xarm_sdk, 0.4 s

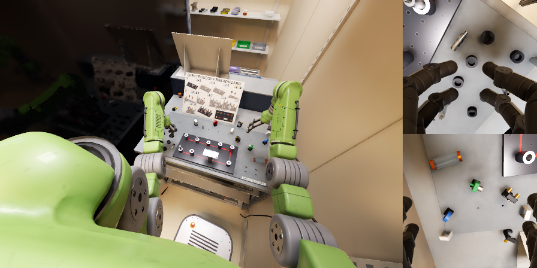R 631 -101 203, 0 0 -100, 0 100 0, 126, tips 18 -74 147, 18 74 147, -18 74 147, -18 -74 147. L 479 420 113, -1 -1 -100, -57 82 -1, 27, tips 18 21 146, 18 -22 146, -18 -22 146, -18 22 146. Base. Camera 104 30 763, 56 23 -80, 39 -92 0
right.set_servo_cartesian([630.9, -100.9, 202.7, -180.0, 0.0, 180.0])
right.set_gripper_position(850)
right.move_thumb(18.4, -73.9, 146.7)
right.move_index(18.4, 73.7, 146.7)
right.move_middle(-18.4, 73.7, 146.7)
right.move_ring(-18.4, -73.7, 146.7)
left.set_servo_cartesian([478.7, 420.4, 112.7, -179.5, -0.8, -145.0])
left.set_gripper_position(184)
left.move_thumb(18.1, 21.3, 146.1)
left.move_index(18.4, -22.0, 146.3)
left.move_middle(-18.4, -21.6, 146.3)
left.move_ring(-18.4, 21.6, 146.4)
base.move(0.0, 0.0, 0.0)

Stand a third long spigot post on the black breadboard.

right.set_servo_cartesian([630.8, -100.1, 202.8, -180.0, 0.0, 180.0])
right.move_thumb(18.4, -73.8, 146.7)
right.move_index(18.4, 73.6, 146.7)
right.move_middle(-18.4, 73.6, 146.7)
right.move_ring(-18.4, -73.6, 146.7)
left.set_servo_cartesian([491.4, 503.5, 106.5, -180.0, -0.1, -145.0])
left.set_gripper_position(185)
left.move_thumb(18.1, 21.4, 146.1)
left.move_index(18.4, -21.3, 146.1)
left.move_middle(-18.4, -21.0, 145.8)
left.move_ring(-18.4, 21.0, 145.9)
